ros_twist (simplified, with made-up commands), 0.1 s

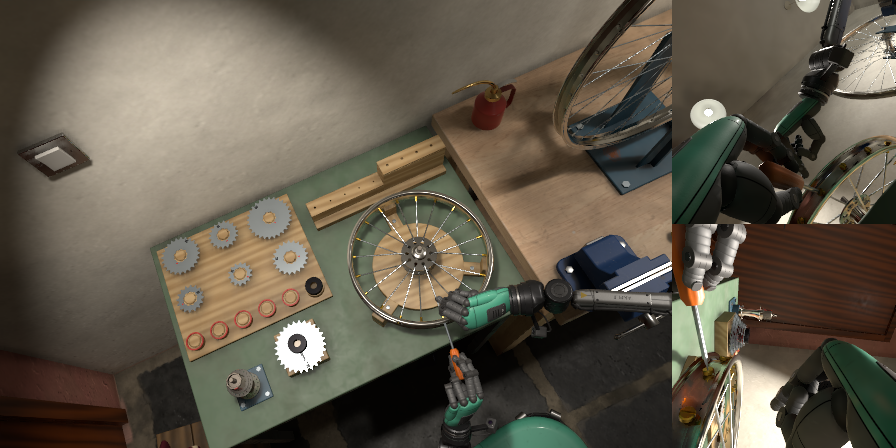R 554 -23 147, 83 36 -42, -25 92 31, 0, tips 21 44 80, 18 46 124, 6 44 75, -10 40 66, -23 39 60. L 442 12 55, 93 -31 20, 30 29 -91, 11, tips 16 -32 124, 24 -58 125, 7 -58 125, -10 -43 56, -22 -41 51. Base. Camera 387 207 1181, 39 -13 -91, -54 -83 -11

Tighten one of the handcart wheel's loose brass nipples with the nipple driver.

right_twist: {linear: {x: 0.000, y: 0.000, z: 0.000}, angular: {x: 0.00, y: 0.00, z: 0.00}}
right_gripper: {position: 0.000}
right_thumb: {thumb_x: 0.000, thumb_y: 0.000, thumb_z: 0.000}
right_index: {index_x: 0.000, index_y: 0.000, index_z: 0.000}
right_middle: {middle_x: 0.000, middle_y: 0.000, middle_z: 0.000}
right_ring: {ring_x: 0.000, ring_y: 0.000, ring_z: 0.000}
right_little: {little_x: 0.000, little_y: 0.000, little_z: 0.000}
left_twist: {linear: {x: 0.006, y: -0.003, z: 0.002}, angular: {x: 0.40, y: -0.15, z: 0.09}}
left_gripper: {position: 0.000}
left_thumb: {thumb_x: 0.000, thumb_y: 0.000, thumb_z: 0.000}
left_index: {index_x: 0.000, index_y: 0.000, index_z: 0.000}
left_middle: {middle_x: 0.000, middle_y: 0.000, middle_z: 0.000}
left_ring: {ring_x: 0.000, ring_y: 0.000, ring_z: 0.000}
left_little: {little_x: 0.000, little_y: 0.000, little_z: 0.000}
cmd_vel: {linear: {x: 0.000, y: 0.000}, angular: {z: 0.00}}
